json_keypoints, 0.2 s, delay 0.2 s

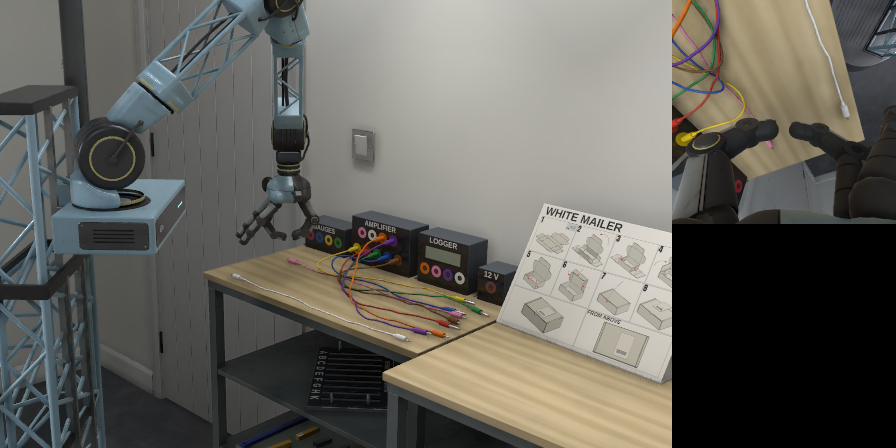R 406 434 110, 0 2 -100, -97 -26 -1, 12, tips 0 -19 158, 30 125 157, 0 17 160, -30 125 157. Base. Camera 548 -1797 757, -1 97 -26, 100 1 1
{"arm": {"points": [406.1, 432.2, 229.7, 421.8, 438.5, 109.8, 390.7, 430.1, 109.6], "thumb": [0.0, -19.0, 158.1], "index": [30.3, 124.6, 156.7], "middle": [0.0, 16.5, 160.0], "ring": [-30.3, 124.6, 157.1]}, "base": [0.0, 0.0, 0.000]}

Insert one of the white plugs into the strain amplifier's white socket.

{"arm": {"points": [316.4, 416.7, 212.9, 325.8, 424.5, 92.5, 301.4, 404.2, 93.5], "thumb": [0.0, -18.3, 158.2], "index": [30.3, 124.7, 156.6], "middle": [0.0, 16.4, 160.0], "ring": [-30.3, 124.9, 157.2]}, "base": [0.1, 0.0, 0.000]}
